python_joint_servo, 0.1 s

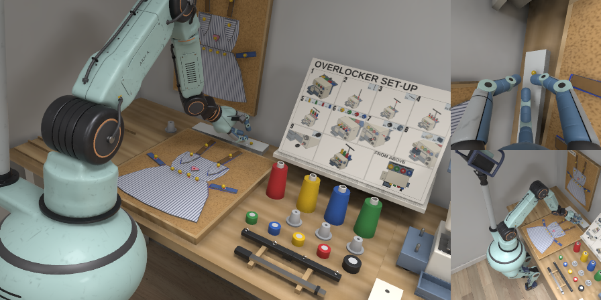R joints -5 39 112 -133 40 -14, 603 -61 49, 71 -40 -58, -47 35 -81, 19, tips 0 -18 147, 15 9 147, -15 9 147. Torso joints 262. Base. Camera -525 -574 668, 78 40 -49, 50 -86 9
arm.servo_j([-0.085, 0.686, 1.959, -2.320, 0.690, -0.253])
arm.gripper.move(0.019)
arm.move_thumb(0.000, -0.018, 0.147)
arm.move_index(0.015, 0.009, 0.147)
arm.move_middle(-0.015, 0.009, 0.147)
torso.move(0.262)
base.move(0.000, 0.000, 0.000)

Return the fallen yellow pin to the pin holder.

arm.servo_j([-0.080, 0.678, 1.938, -2.263, 0.639, -0.300])
arm.move_middle(-0.015, 0.008, 0.147)
